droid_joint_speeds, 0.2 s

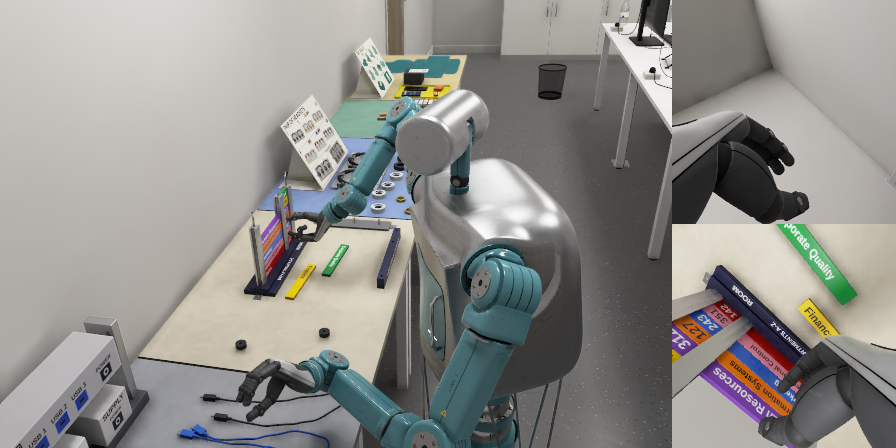R joints 35 107 -68 131 -3 -43 -66, 417 -533 168, 92 -39 -1, -1 1 -100, 20, tips 15 22 125, 15 71 126, 7 43 74. L joints 35 21 -57 99 94 98 -101, 542 236 220, 70 70 -17, -13 -12 -98, 32, tips 14 -23 125, 21 -70 125, 4 -70 125. Torso joints 266. Base. Camera 445 1057 1005, -9 -88 -47, -99 13 -6

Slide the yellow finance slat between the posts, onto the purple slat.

[0.48, 0.43, -0.48, 0.33, -0.21, 0.18, 0.52, 0.76, 0.000, 0.000, 0.000, 0.000, 0.000, 0.000, 0.000, 0.000, 0.000, 0.01, 0.00, 0.00, 0.02, 0.00, 0.00, -0.02, 0.67, 0.000, 0.000, 0.000, 0.000, 0.000, 0.000, 0.000, 0.000, 0.000, -0.006, 0.000, 0.000, 0.00]
